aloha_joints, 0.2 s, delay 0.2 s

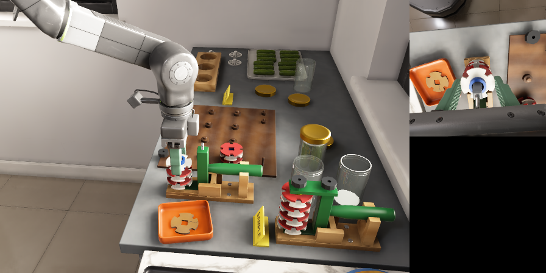R joints 28 45 73 0 62 31, 527 -320 89, 0 1 -100, 86 51 0, 57. Torso joints 426. Base. Camera 28 -770 596, 67 50 -55, 60 -80 -1
[0.486, 0.782, 1.276, 0.005, 1.087, 0.548, 0.51, 0.426, 0.000, 0.000, 0.000]

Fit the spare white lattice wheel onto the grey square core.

[0.488, 0.788, 1.282, 0.005, 1.073, 0.547, 0.44, 0.426, 0.000, 0.000, 0.000]
